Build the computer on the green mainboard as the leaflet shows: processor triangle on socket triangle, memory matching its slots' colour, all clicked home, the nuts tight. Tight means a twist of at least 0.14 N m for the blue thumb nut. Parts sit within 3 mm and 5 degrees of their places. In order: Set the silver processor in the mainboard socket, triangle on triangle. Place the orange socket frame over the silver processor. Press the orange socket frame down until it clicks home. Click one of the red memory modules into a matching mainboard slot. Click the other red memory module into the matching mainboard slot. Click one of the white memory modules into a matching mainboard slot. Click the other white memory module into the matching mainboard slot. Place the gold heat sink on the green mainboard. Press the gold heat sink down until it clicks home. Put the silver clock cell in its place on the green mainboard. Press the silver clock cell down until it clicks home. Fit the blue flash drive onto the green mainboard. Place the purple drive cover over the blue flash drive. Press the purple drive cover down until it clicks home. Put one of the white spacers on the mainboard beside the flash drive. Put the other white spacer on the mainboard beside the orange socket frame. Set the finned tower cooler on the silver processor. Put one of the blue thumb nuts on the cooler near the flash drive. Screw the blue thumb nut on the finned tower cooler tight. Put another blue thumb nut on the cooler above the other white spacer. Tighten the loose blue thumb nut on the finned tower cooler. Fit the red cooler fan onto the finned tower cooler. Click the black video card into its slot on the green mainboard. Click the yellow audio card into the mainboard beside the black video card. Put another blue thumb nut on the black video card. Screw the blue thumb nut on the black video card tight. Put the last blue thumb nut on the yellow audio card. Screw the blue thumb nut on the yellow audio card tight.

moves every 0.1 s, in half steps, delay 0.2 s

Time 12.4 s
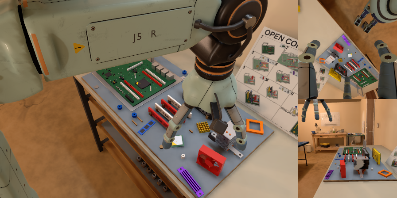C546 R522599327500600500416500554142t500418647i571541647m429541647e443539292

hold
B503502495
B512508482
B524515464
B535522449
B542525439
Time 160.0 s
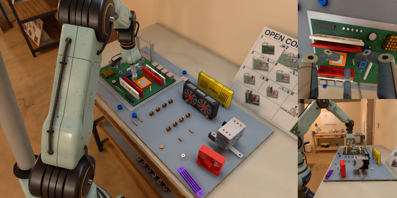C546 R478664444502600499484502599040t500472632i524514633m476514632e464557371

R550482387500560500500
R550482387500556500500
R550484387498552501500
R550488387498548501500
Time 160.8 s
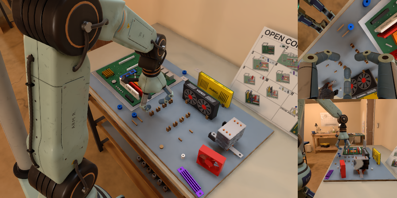C546 R500658394501600500561499580040t500472632i524514633m476514632e461542336

R552502386497530499500
R551508389497526499500
R551516389497522499500
R553530388497518499500
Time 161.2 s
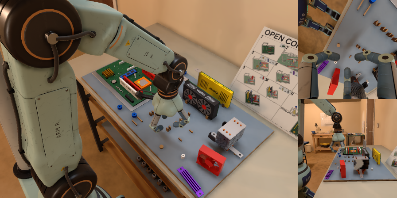C546 R511658369500600501577500563040t500472632i524514633m476514632e456540330

R551542389497514499500
R548550397497510499500
R540552415496506497500
R529546438496504497500
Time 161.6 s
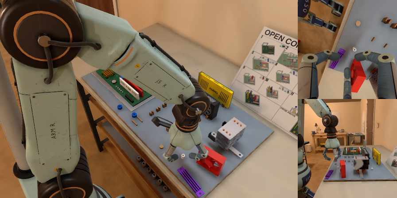C546 R522668343499600501585500553040t500472632i524514633m476514632e462541331

R519534463
R510518484
hold
hold
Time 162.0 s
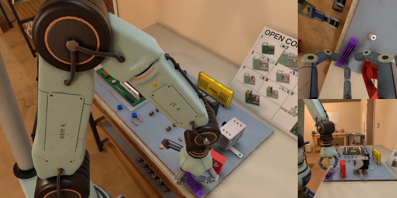C546 R526674336500600500585500552040t500472632i524514633m476514632e471543332

R500500500500500500500
hold
hold
hold
R500504500
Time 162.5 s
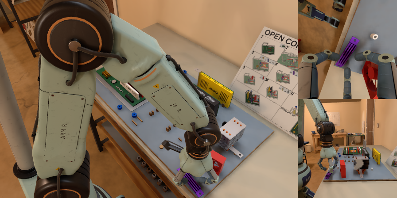C546 R526674336500600500585500552040t500472632i524514633m476514632e471543332

R501508502
R499510503
R498510501
R500512500
R500512500
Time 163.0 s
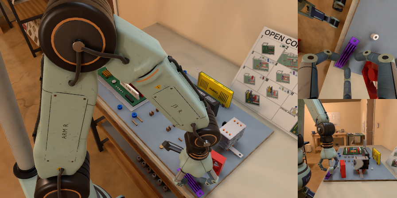C546 R525676336500600500585500552040t500472632i524514633m476514632e472544332

R500510500
R500510500
R500512500
R500512500
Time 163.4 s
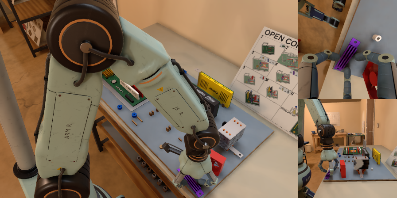C546 R525678336500600500585500552040t500472632i524514633m476514632e475545333

R500510500
R500506500
hold
R500502500
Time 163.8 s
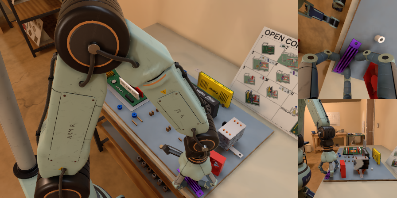C546 R525680336500600500585500552040t500472632i524514633m476514632e477545333

R500504500
R500504500
R500504500
R500500500
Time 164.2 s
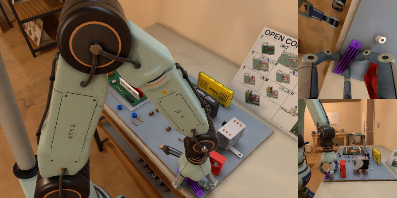C546 R525681336500600500585500552040t500472632i524514632m476514632e477546333

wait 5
Rt500505500i496498500m504498500
hold
Ri496498500m504498500
Rt500500501i496498500m504498500
Rt500498500i500500501m504497500
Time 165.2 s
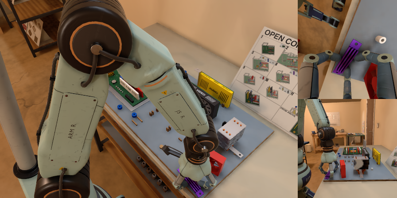C546 R525681336500600500585500552033t500476632i521512632m479513632e477546333

R500502500i501500500m504497500
Rm504497500
Rt500502499i497498499m501499499
Rt500505498i494497497m503498497
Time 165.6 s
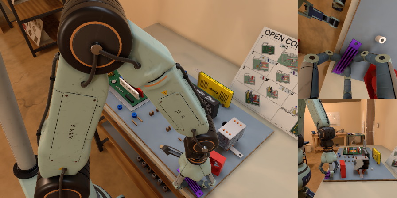C546 R526681336500600500585500552030t500474632i520512632m482511633e477546333

Rt500506498i493496497m504497497
hold
Rt500505499i497496499m504496498
Rm503496498
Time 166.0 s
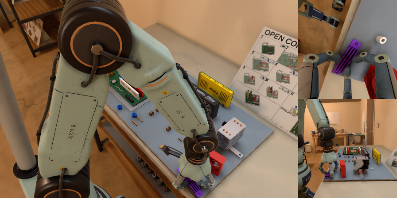C546 R525681336500600500585500552025t500476632i516511631m484510631e477546333

hold
hold
R500492500
R500482500
R500474500t500506497i499495498m502495498
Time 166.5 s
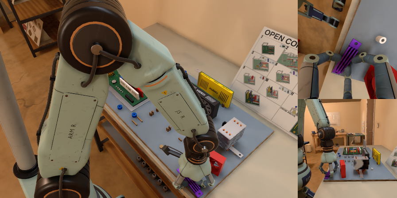C546 R525680336500600500585500552024t500476633i515510632m485510631e476545333

R500468500
R500464500
R499464503
R493464517
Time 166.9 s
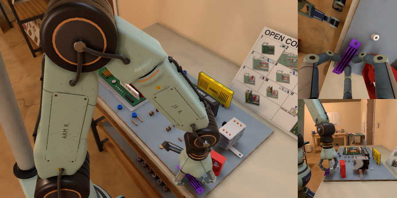C546 R525673336500600500585500552024t500476632i516510632m485510632e470543332

R483464538500498500500
R470466569500494500500
R459470595500492500500m501495498
R452476608501488502500
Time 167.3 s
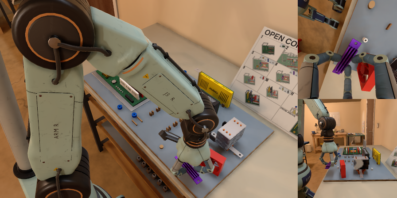C546 R521665347501600499584500555024t500476632i516510632m485510632e462541331

R450482613501484502500
R452488612503480501500i497497497m504497497
R452492612504476503500
R449496616502472504500
